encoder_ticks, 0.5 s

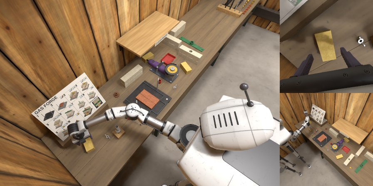R joints -4 94 -95 59 -83 88 83, 792 362 104, 0 0 -100, -36 -93 0, 80. Torso joints 654. Base. Camera 275 363 1252, 35 -40 -85, -77 -63 -1
2005,3121,964,2720,1099,3047,2996,80,654,0,0,2048

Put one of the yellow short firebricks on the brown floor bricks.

1999,3071,934,2716,1069,2996,3000,80,654,0,0,2048
